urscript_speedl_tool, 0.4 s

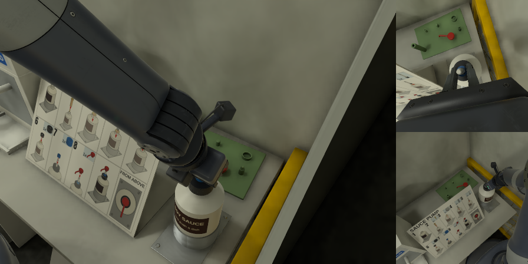R 35 401 339, 26 87 41, 84 0 -54, 23. Base. Camera 613, 4 66 75, 100 -7 0

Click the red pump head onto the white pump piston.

speedl(in_tool([0.000, 0.000, 0.001, 0.00, 0.00, 0.00]), a=5)
rq_move(171)
set_base([0.000, 0.000, 0.000])
